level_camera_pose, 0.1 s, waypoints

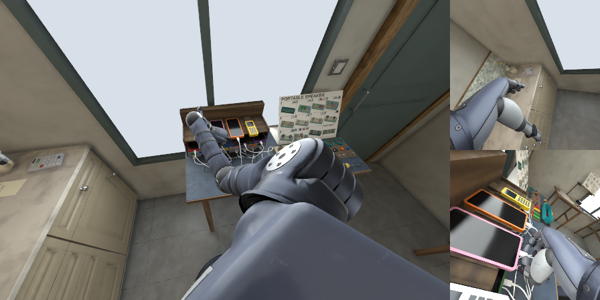R -23 618 578, 4 99 11, 100 -4 4, 1, tips 14 35 107, 18 58 110, 7 44 63, -10 43 56, -22 42 51. L -479 237 214, 0 100 0, 79 0 -61, 96, tips 15 12 123, 21 -106 124, 4 -106 125, -13 -107 122, -28 -104 102. Base. Head -53 50. Camera 757, 0 76 65, 100 0 0
R494655395504599511600496504001t500500500i500500500m500500500r500500500l500500500 L380559304500600500579500439096t500500500i500500500m500500500r500500500l500500500 B500500500 E500500

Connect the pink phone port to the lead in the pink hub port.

R495653393504599511600496505009t500495500i499506499m500500502r501499500l501499501 E502500
